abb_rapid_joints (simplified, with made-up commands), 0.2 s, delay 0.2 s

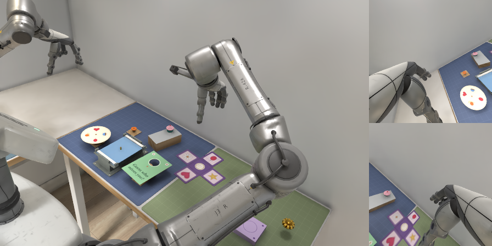R joints 98 54 -56 85 -105 93 -129, 664 -116 1091, 0 0 -100, 100 0 0, 104, tips 9 -10 133, 25 112 135, 7 113 135, -11 113 131. L joints 63 85 -13 118 89 -102 47, 543 400 1136, 0 0 -100, -100 0 0, 104, tips 9 10 133, 26 -112 135, 6 -113 135, -11 -43 77. Torso joints 549. Base. Camera -104 -460 1614, 72 40 -57, 52 -85 7
T_ROB_R: MoveAbsJ [98.0,53.7,-56.2,85.1,-105.1,92.6,-129.4], v10, fine, tool0;
T_ROB_R: g_MoveTo 103.7;
T_ROB_R: Set_thumb [8.8,-10.0,133.1];
T_ROB_R: Set_index [24.9,112.2,134.9];
T_ROB_R: Set_middle [6.5,112.7,135.3];
T_ROB_R: Set_ring [-11.4,113.1,131.3];
T_ROB_L: MoveAbsJ [62.6,84.8,-13.4,117.8,88.7,-102.2,46.8], v10, fine, tool0;
T_ROB_L: g_MoveTo 103.7;
T_ROB_L: Set_thumb [8.7,10.1,133.0];
T_ROB_L: Set_index [25.8,-112.4,134.9];
T_ROB_L: Set_middle [6.4,-112.6,135.3];
T_ROB_L: Set_ring [-10.7,-42.7,76.8];
Set_torso [549.4];
Set_base [0.0,0.0,0.0];

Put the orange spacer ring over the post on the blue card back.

T_ROB_R: MoveAbsJ [98.0,53.7,-56.2,85.0,-105.1,92.6,-129.5], v10, fine, tool0;
T_ROB_R: Set_thumb [8.8,-9.9,133.1];
T_ROB_L: MoveAbsJ [63.9,84.9,-18.4,119.4,86.7,-99.8,50.4], v100, fine, tool0;
T_ROB_L: g_MoveTo 88.7;
T_ROB_L: Set_thumb [10.8,-0.3,134.1];
T_ROB_L: Set_index [25.8,-103.2,135.9];
T_ROB_L: Set_middle [6.4,-104.5,135.3];
T_ROB_L: Set_ring [-10.7,-43.7,71.8];
Set_base [-0.1,0.0,0.0];
